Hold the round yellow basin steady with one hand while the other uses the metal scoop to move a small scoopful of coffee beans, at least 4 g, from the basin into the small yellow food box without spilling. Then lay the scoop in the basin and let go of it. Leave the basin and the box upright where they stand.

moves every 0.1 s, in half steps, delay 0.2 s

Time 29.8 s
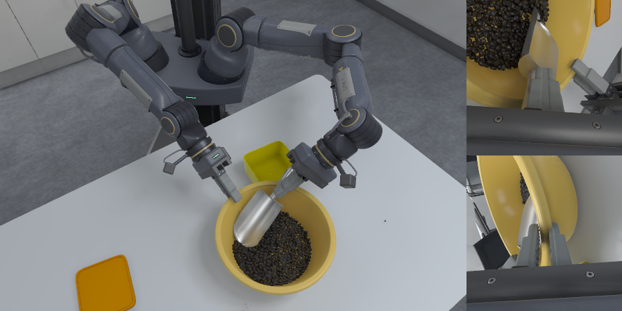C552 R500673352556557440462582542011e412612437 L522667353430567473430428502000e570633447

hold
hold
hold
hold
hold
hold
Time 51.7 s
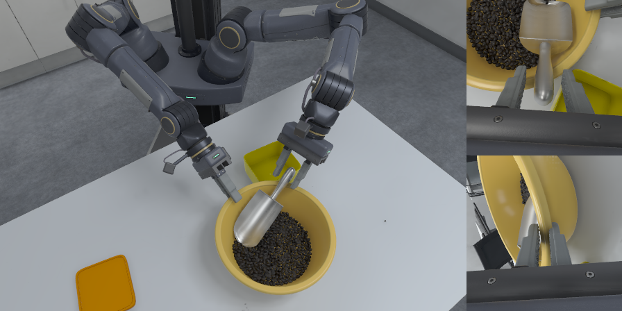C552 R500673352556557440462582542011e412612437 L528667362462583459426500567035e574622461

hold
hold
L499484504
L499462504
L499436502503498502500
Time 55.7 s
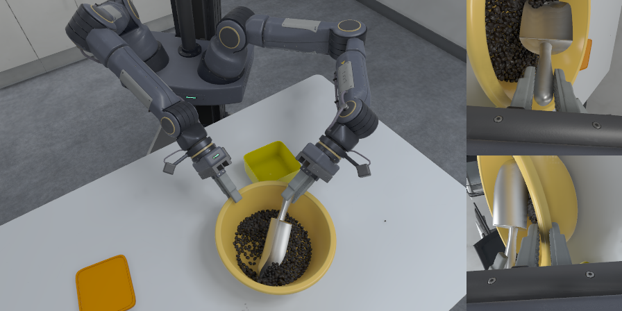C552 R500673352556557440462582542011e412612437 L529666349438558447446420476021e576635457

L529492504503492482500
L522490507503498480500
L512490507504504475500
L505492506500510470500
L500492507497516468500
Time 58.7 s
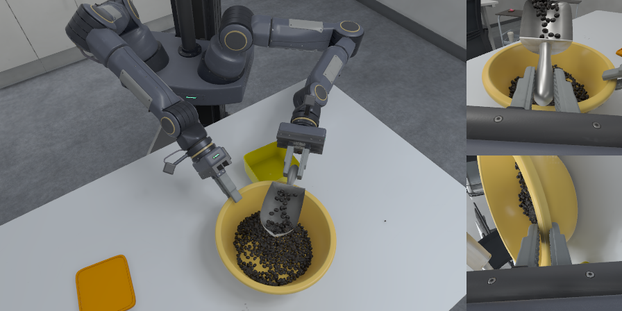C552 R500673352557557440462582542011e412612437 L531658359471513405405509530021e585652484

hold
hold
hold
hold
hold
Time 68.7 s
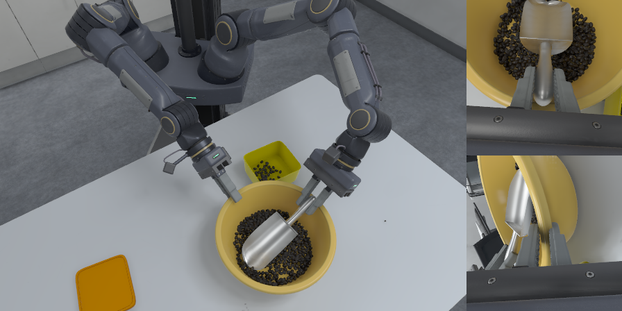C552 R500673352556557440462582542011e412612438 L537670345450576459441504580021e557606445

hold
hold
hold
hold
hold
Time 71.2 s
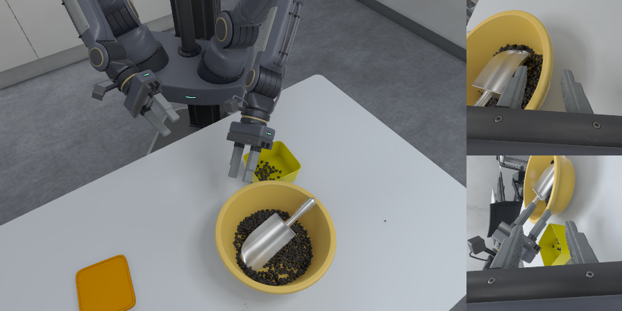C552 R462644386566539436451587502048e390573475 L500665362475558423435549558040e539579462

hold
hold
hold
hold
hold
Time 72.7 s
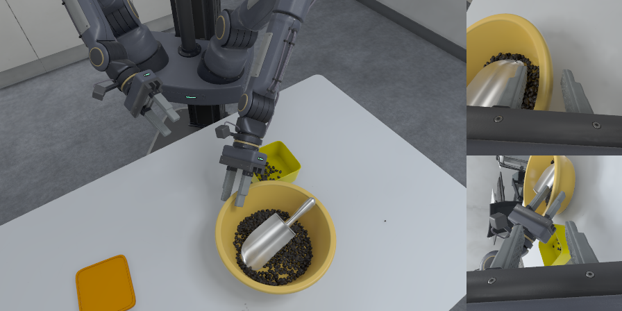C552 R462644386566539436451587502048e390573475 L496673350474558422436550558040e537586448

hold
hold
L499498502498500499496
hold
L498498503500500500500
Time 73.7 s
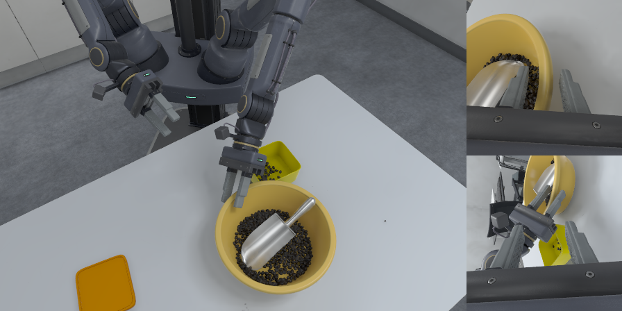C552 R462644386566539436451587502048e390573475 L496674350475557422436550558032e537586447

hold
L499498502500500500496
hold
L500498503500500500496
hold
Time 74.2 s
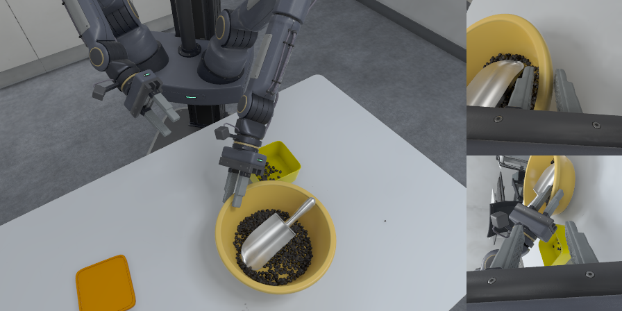C552 R462644386566539436451587502048e390573475 L496674350474558422436550558024e537586447

L499496502500500500496
hold
L499498502498500499496
hold
L499498502500500500500
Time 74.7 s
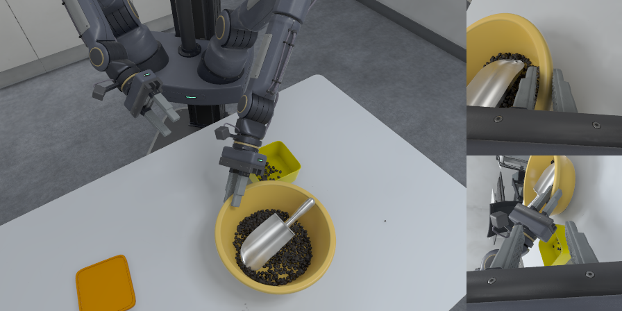C552 R462644386566539436451587502048e390573475 L496673350475558422435550558017e537586447

L502498501
L516498495
L534498488
L549498482
L556498479
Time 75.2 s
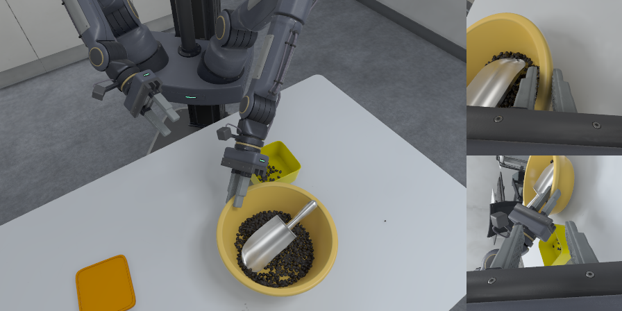C552 R462644386566539436451587502048e390573475 L499673349475557422436550558016e539588447

L560498477
L561498478
L561498478
L560498477
L557496478
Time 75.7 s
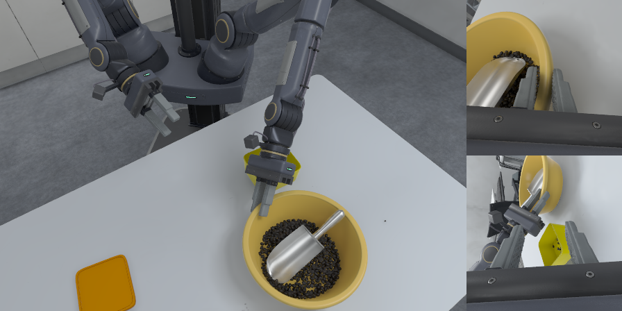C552 R462644386566539436451587502048e390573475 L514673343475557422436550558017e548593449

L557496478
L549496482
L538498486
L520498493
hold
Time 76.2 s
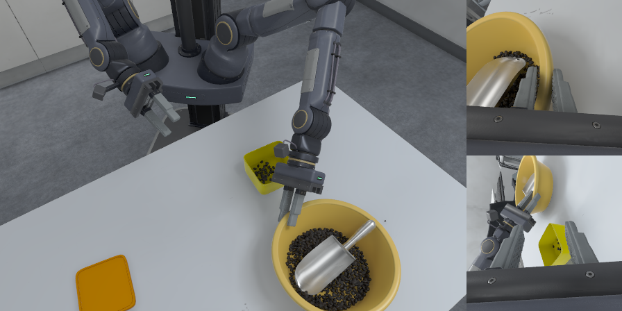C552 R462644386566539436451587502048e390573475 L528673337475557422436550558017e556601450

hold
hold
hold
hold
L496496502
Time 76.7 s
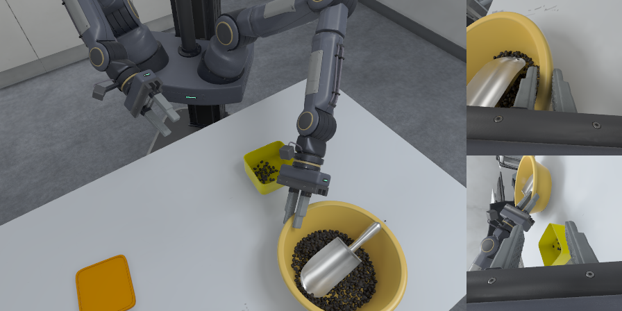C552 R462644386566539436451587502048e390573475 L530674336475557422436550558016e557602450

hold
hold
hold
hold
hold
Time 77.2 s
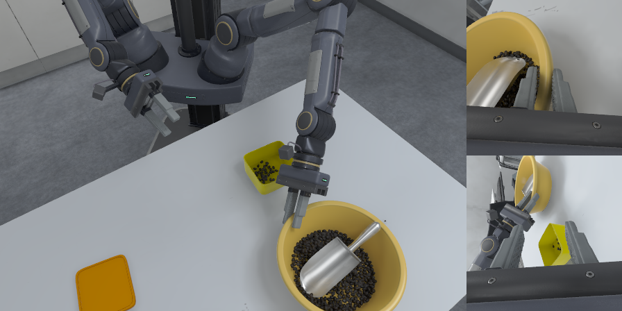C552 R462644386566539436451587502048e390573475 L530673336475557422436550558016e557602450

hold
hold
hold
hold
hold
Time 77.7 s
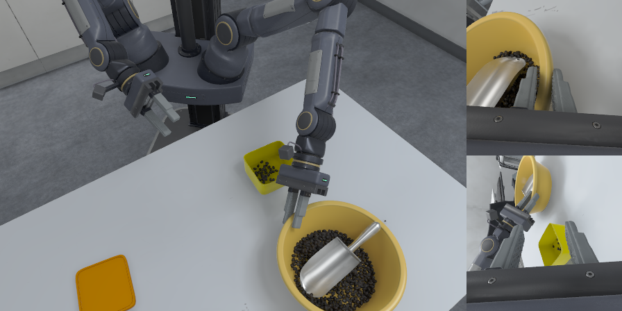C552 R462644386566539436451587502048e390573475 L530673336475557422436550558016e557602450

hold
hold
hold
L498498503500500500532
hold
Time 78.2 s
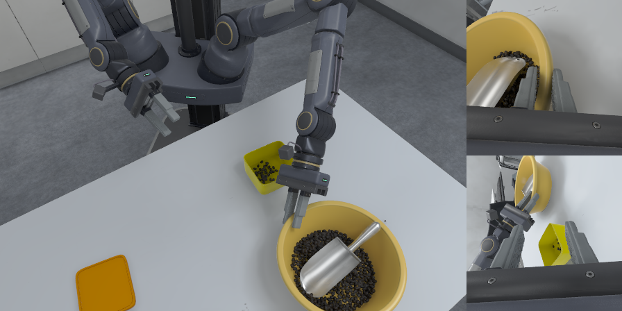C552 R462644386566539436451587502048e390573475 L530673336475557422436550558016e557602450

hold
hold
hold
hold
L501492508
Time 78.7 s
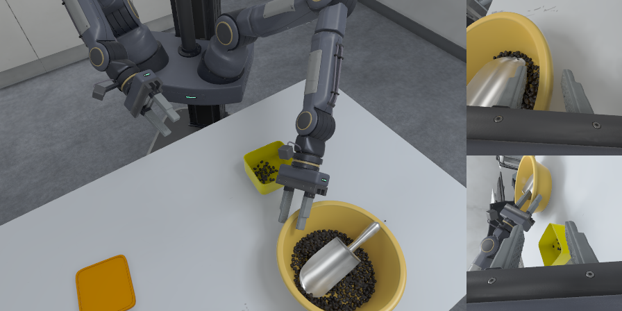C552 R462644386566539436451587502048e390573475 L530674336475557422436550558047e557602450

L506480525
L513466542
L516456552
L515448556e509470562
L513436552
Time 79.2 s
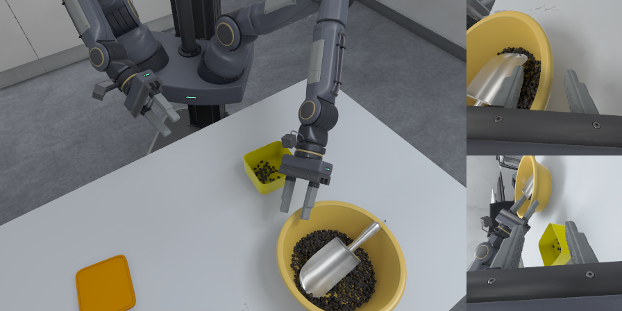C552 R462644386566539436451587502048e390573475 L532667344475557422436550558048e558596458

L516422549
L512414547
L512418541
L508430533
L506450522
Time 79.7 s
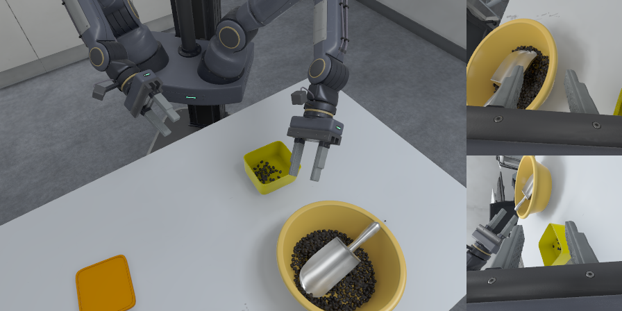C552 R462644386566539436451587502048e390573475 L536648356475558422436550558048e555585475

L502476511
hold
hold
hold
R498498503
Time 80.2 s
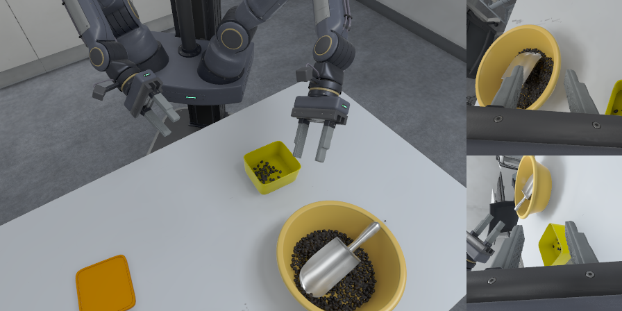C552 R462644386566539436451587502048e390573475 L537642359475558422436550558048e552582479

L500498503
hold
L500498503
hold
hold
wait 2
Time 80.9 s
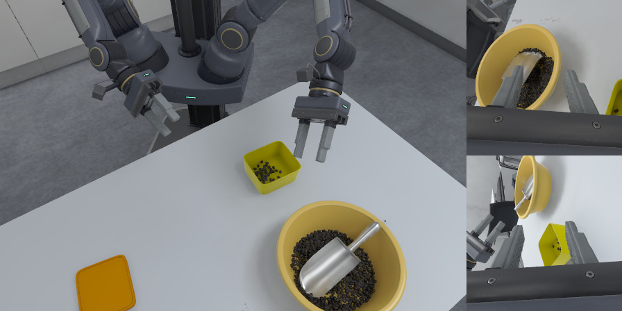C552 R462644386566539436451587502048e390573475 L537642359475557422436550558048e553582479

hold
hold
hold
hold
hold
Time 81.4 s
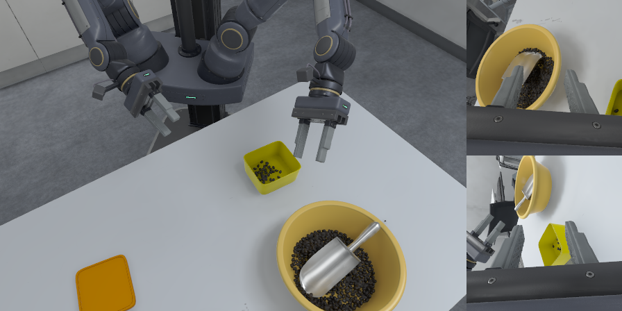C552 R462644386566539436451587502048e390573475 L537642359475557422436550558048e553582479

done
